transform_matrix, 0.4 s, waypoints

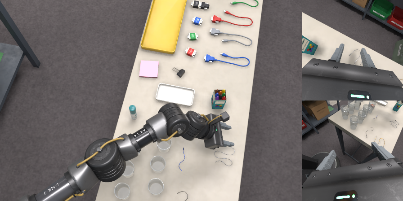R 436 -95 1017, 17 78 -60, 96 -1 27, 110. L 861 194 967, 63 -33 -70, -47 -88 0, 52. Camera 455 9 2143, 19 35 -92, 85 -53 -3
right matrix: -0.202 0.964 0.172 0.436 0.625 -0.008 0.781 -0.095 0.754 0.265 -0.601 1.017; gripper: 0.110
left matrix: 0.622 -0.468 0.628 0.861 -0.329 -0.884 -0.332 0.194 0.711 0.000 -0.704 0.967; gripper: 0.052

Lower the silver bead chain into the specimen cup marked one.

right matrix: -0.203 0.964 0.172 0.436 0.625 -0.008 0.781 -0.095 0.754 0.266 -0.601 0.987
left matrix: 0.623 -0.467 0.628 0.861 -0.329 -0.884 -0.332 0.194 0.710 0.000 -0.704 0.937
